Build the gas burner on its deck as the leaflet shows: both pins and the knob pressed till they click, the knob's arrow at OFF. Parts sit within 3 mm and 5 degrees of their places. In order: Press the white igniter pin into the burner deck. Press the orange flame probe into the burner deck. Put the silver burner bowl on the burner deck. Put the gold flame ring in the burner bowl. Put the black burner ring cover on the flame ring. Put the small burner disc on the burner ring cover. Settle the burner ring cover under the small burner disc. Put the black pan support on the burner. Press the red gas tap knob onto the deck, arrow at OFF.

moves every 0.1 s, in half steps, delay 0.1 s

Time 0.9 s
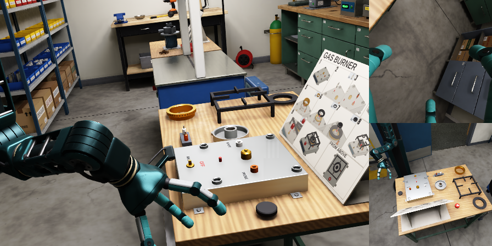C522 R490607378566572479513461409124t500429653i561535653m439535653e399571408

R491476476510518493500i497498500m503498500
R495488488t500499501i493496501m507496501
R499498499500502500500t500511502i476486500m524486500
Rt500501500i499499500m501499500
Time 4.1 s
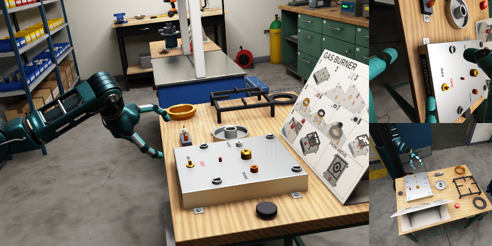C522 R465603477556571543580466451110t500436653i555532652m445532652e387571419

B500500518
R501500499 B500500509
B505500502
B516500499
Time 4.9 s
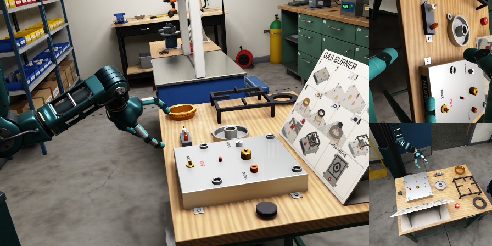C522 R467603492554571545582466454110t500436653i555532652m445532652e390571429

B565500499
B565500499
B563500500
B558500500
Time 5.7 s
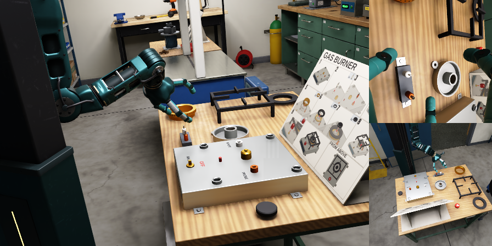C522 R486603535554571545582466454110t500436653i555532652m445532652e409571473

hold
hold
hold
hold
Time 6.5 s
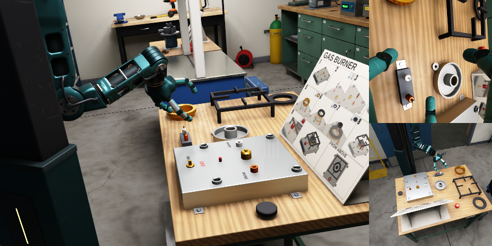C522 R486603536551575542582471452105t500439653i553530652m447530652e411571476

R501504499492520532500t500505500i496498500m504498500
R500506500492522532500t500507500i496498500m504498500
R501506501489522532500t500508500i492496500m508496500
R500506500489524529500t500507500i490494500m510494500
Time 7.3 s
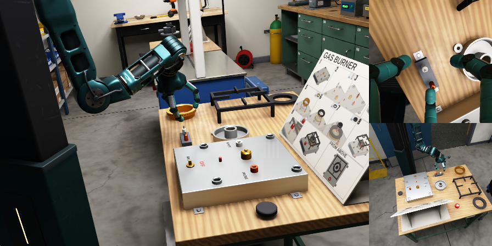C522 R485607535522596518569497428064t500460653i535520653m465520653e427570483

R500512497488528525500t500504500i497498500m503498500
R500512497486530523500t500509501i493496501m507496501
R499514496486528521500t500504499i495497499m505497499
R500524497488524516500t500515495i481489493m519489493
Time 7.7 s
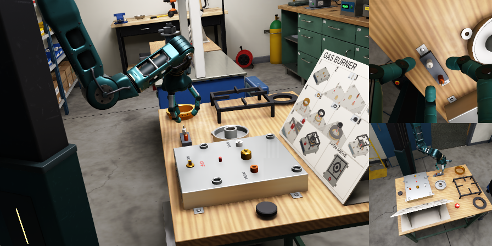C522 R485609534507600506553501415050t500467653i529517653m471517653e432569486

R500532497491518511500t500504500i497498500m503498500
R499524499495510507500i499499502m501499502
Rt500500502i501501503m499501503
Ri500500501m500500501
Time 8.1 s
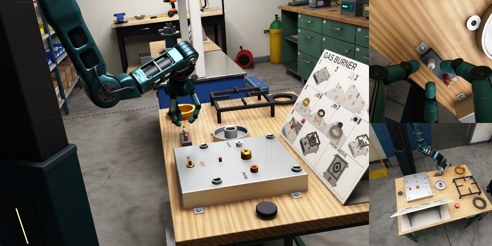C522 R484614533499600500543500410037t500472652i523513652m477513652e434568487

Rt500513495i484491493m516491493
R500502500t500502500i499499500m501499500
R501516499t500505498i493496497m507496497
R502530496500500497500t500496502i506504503m494504503
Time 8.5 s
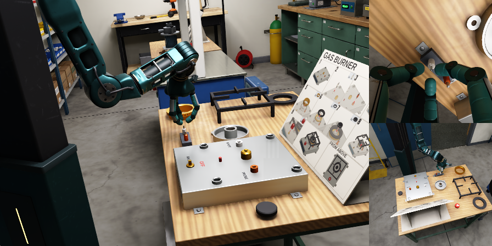C522 R484615533500600500543500410021t500479651i516509650m484509650e434568487

R499534496t500497502
R499530499
R500524500
R500516500
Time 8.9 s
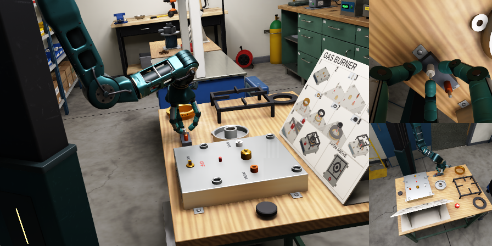C522 R484621532501600500543500410030t500476653i520511652m480511652e433569487

R500508500
hold
hold
Rt500503500i498499500m502499500
Rt500506500i496498500m504498500
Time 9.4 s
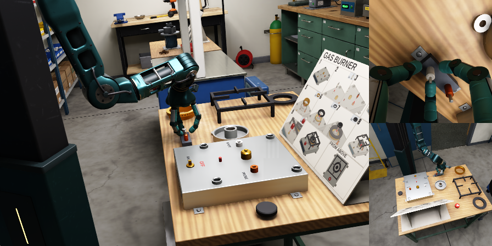C522 R484623532501600500543500410030t500476653i520512652m480512652e433569487

hold
Rt500506500i496498500m504498500
Rt500506500i496498500m504498500
Rt500506500i496498500m504498500
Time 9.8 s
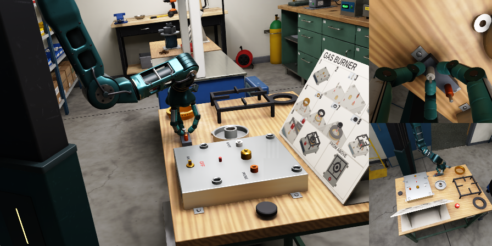C522 R484623532501600500543500410020t500483653i516510652m484510652e433569487

Rt500506500i496498500m504498500
Rt500506500i496498500m504498500
Rt500500499i496498500m500500499
Rt500507496i493496496m508496496
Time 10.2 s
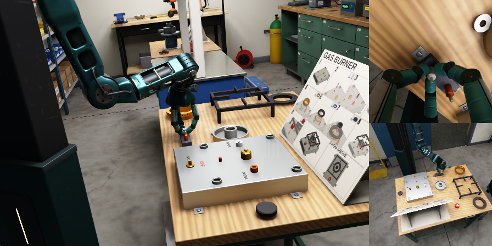C522 R484623533501600500543500410011t500489654i513507653m487508653e433569487

Rt500519489i479488485m523487485
Rt500525485i473484479m529483479
hold
Rt500522486
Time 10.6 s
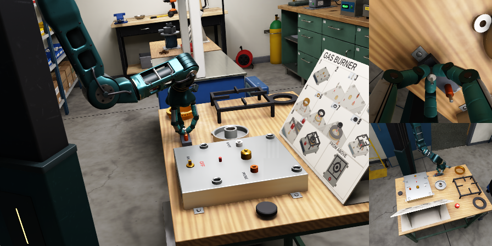C522 R484623533501600500543500410007t500491652i511506652m488507652e433569487

hold
hold
R507478496500502500500
R517456489500506500500
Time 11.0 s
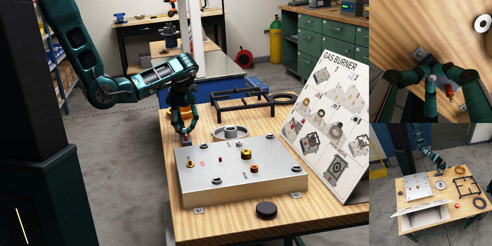C522 R484623533501600500543500410007t500491652i511506652m488507652e433569487

R545448472500516500500t500523485i472484478m529483477
R571454454499526501500t500524484i471483476m531482475
R581462434499532501500
R577468421499534501500
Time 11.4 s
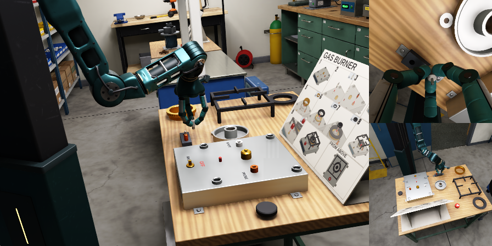C522 R495613525500600500531500405006t500491652i510506652m488507652e438567487

R570474414499534499500t500525483i469483474m532481473
R566476409499534499500t500526482i468482472m534480471
R566478407497534500500t500529479i465481468m537479467
R568478408497534500500
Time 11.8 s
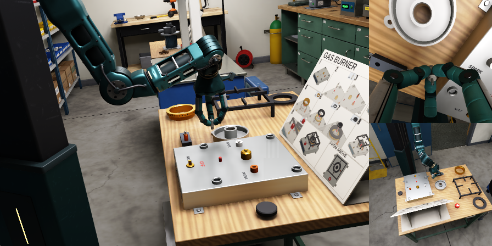C522 R509607507500600500506500400006t500492651i510506651m488507652e446565482

R568478411496534498500i465481468
R566478415496532498500t500528480i465481468
R552494433497524500500
R536510453497516500500
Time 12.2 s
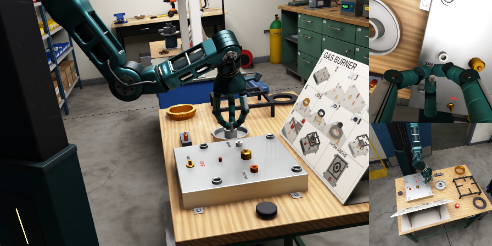C522 R523603488500600498483498401006t500492651i510506651m488507652e455561476

R517512477499508499500
R505504493499504499500
hold
R499500501499500499500
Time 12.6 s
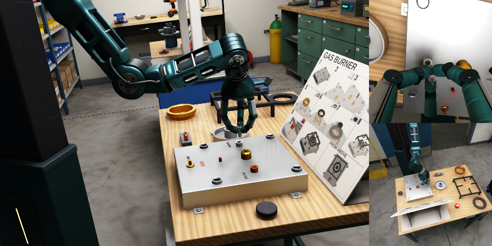C522 R526605484499600497477497403006t500492651i510506651m488507652e458560474

Ri465481468
Ri465481468
R498502507499500501500i465481468m537479466
R497504511496500504500i465481468
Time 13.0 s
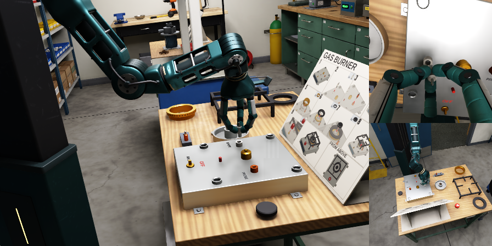C522 R526605484500600497477497403006t500492651i510506651m488507652e458560474

R497508508i465482468
R500514503i465482468
R500518500i465482468
R500518500i465482468
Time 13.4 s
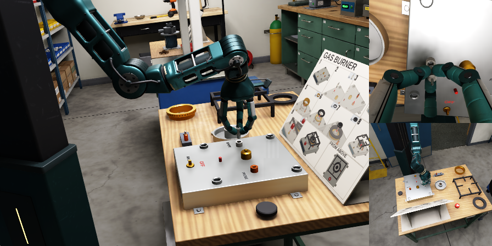C522 R526607485498600495477494403006t500492651i510506651m488507652e458560475

R500516500i465482468
R500518500i465482468
R500518500t499528481i465482468
R500520500t499528481i465482469
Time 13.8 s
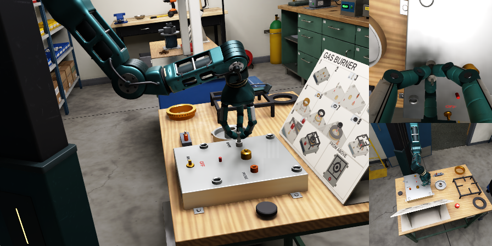C522 R526610485498600495477495403006t500492651i510506651m488507652e458560475

R500522500t499528481i465482469m537479467
R500526500t499528481i465482468m537479467
Rt499528481i464482468m537479467
Rt500529479i466480469m536479468
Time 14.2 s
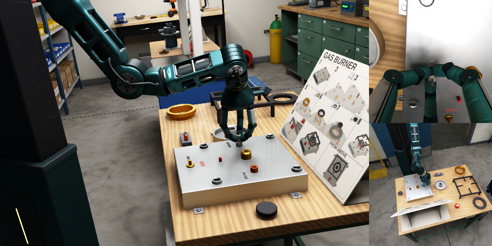C522 R526612485499600495477495403006t500492651i510506651m488507651e457560475

R500508500
R500498500
R500498500
R500498500
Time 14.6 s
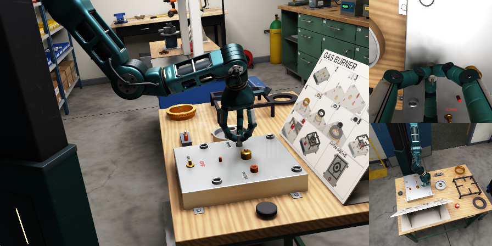C522 R526612485498600495477494403006t500492651i510506651m488507652e457560475

hold
hold
R500500500t500516491i480489487m521488487
Rt500501500i499500500m501500500
Rt500499500i501500500m499500500
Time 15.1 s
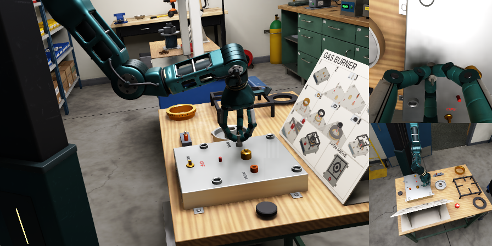C522 R526612485498600495477495403006t500492651i510506651m488507652e457560475

R500498500t500499499i501500499m499500499
R500478500t500499499i501500499m499500499
R499456501500500497500t500501499i498499499m501499499
R484446504502500487500t500494500i503502500m497502500
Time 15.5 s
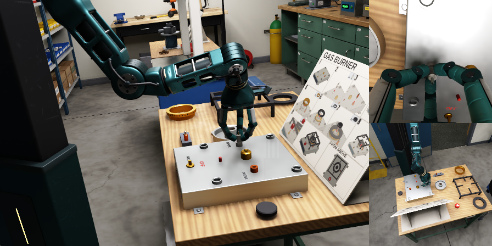C522 R526611485498600495477495403012t500489652i513507652m486508652e457560475

R466452507505500479500t500488501i508505501m493504501
R453468511508502471500m494504501
R447484513510502466500t500493501
R447498513510502464500
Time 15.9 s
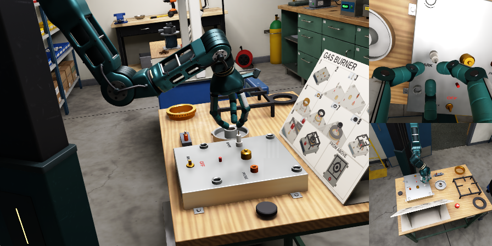C522 R521601487512599498477501403026t500479652i518511652m481511652e447565475

R448504515512502462500
R447506516513502464500
R447508516511502465500
R445510517511502465500
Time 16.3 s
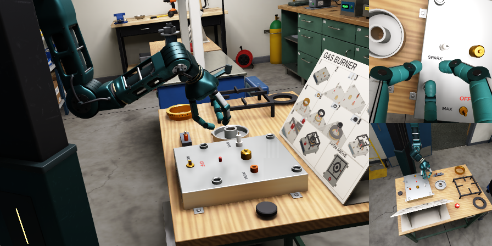C522 R510601490538592505477515404031t500476653i520512652m479512653e422571477

R443514520514502465500
R439518526518504467500
R438520533520506474500
R447520537516506496500
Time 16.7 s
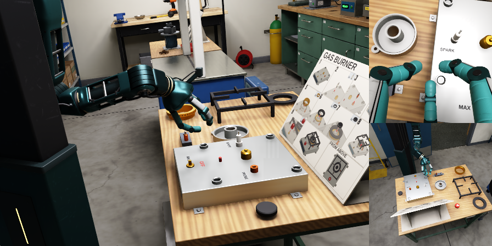C522 R499603495559579513481530406031t500476653i520512652m479512653e397569481

R460518542508504520500
R477512543501504534500
R486510540496504537500
R490508539493504536500
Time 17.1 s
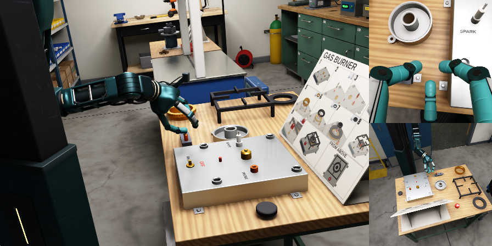C522 R490606504553583516474534409031t500476653i520512652m479512653e389567477

R491506538491502538500
R491504538491502538500
R494506538488504538500
R496508537488504538500
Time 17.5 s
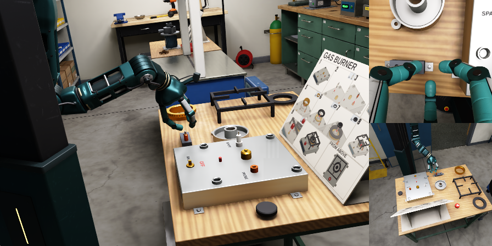C522 R488608511530595510465521409031t500476653i520512652m479512653e401570474

R497512535489504535500
R497522530490502531500
R498530524492502524500
R497522514
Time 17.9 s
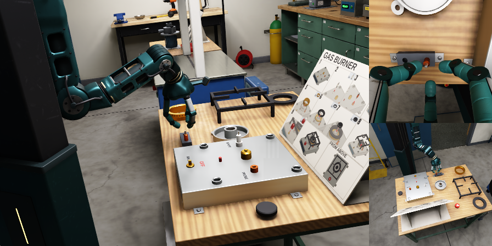C522 R486611518506600501460504409031t500476653i520512652m479512653e416571478

R498508504500500503500
hold
hold
R500514500
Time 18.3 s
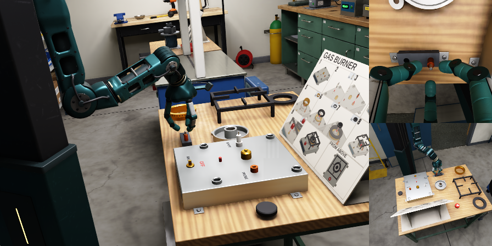C522 R486614520500600500459500409031t500476653i520512652m479512653e419571479

R501530501
R501536501
R500532500501500501500
R499522499
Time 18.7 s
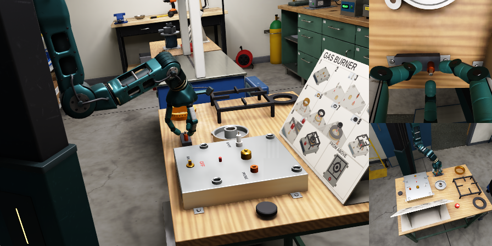C522 R486619520500600500459500409031t500476653i520512652m479512653e418571479

R500514500
R500508500
hold
hold
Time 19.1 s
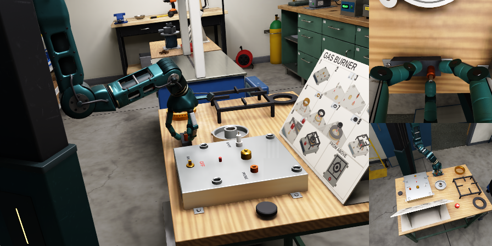C522 R486623520500600500459500409031t500476653i520512652m479512653e418571479

Rt500504500i498499500m503498500
Rt500506500i496498500m505497500
Rt500506500
Rt500506500i496498500m505497500
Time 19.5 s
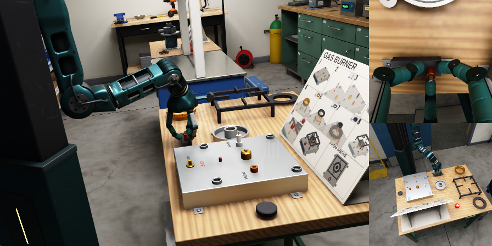C522 R486623520500600500459500409023t500481653i518510652m483510653e418571479

Rt500506500i496498500m505497500
Rt500506500i496498500m505497500
Rt500506500i496498500m505497500
Rt500506499i496497500m505497499
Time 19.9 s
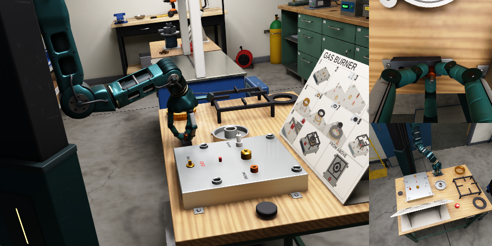C522 R486623520500600500459500409012t500488653i514508652m487507653e418571479

Rt500501499i495497500m501499499
Rt500513493i486492491m516491490
Rt500524485i473485479m529483478
Rt500525485i473484478m530483477
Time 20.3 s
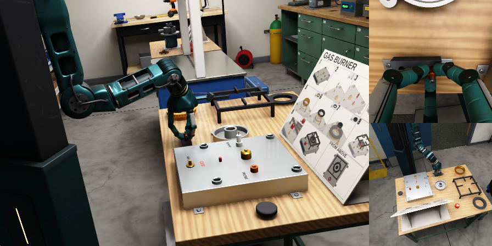C522 R486623520500600500459500409008t500490653i512507653m489506653e418571479

Rt500523485
Rt500523486i474485480
hold
hold
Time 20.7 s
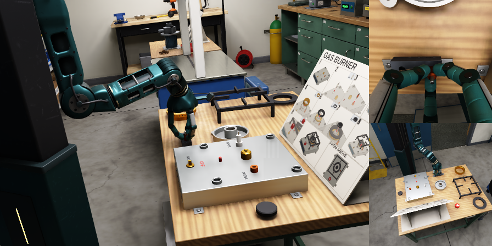C522 R486623520500600500459500409007t500491652i511506652m489506653e418571479

R505478493
R512458484499502499500
R533450459499506499500t500524485i472484478m530482476
R549456436500510500500t500523486i473485479m530483477
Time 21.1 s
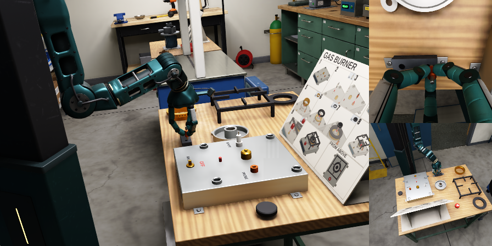C522 R487617518500600500458500409007t500491652i511506652m489506653e419571479

R560458420500512500500t500522486m529483478
R562460416499512501500t500525484i470483476m532481474
R560464415499512501500t500524485i472484478m530482476
R559468411499514501500t500523486i473485479m529483477
